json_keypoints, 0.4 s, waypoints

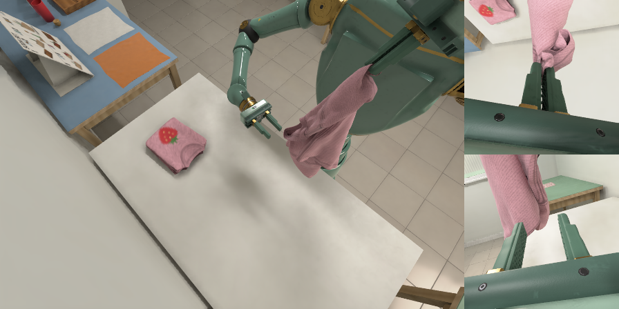R 411 -125 267, 16 99 4, 99 -16 -1, 40. L 391 23 647, 48 -28 -83, 51 86 0, 4. Base. Camera 786 67 948, -28 -31 -91, -71 71 -2
{"right": {"points": [392.3, -243.9, 262.3, 381.3, -120.7, 267.4, 440.9, -130.2, 266.5]}, "left": {"points": [333.6, 56.9, 747.4, 396.8, 33.6, 647.3, 384.8, 13.2, 647.3]}, "base": [0.0, 0.0, 0.000]}

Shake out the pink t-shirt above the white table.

{"right": {"points": [442.8, -240.3, 268.4, 405.9, -122.3, 273.8, 466.2, -118.8, 272.7]}, "left": {"points": [334.5, 57.5, 747.6, 396.5, 32.9, 647.3, 386.0, 15.2, 647.3]}, "base": [0.0, 0.1, -0.001]}
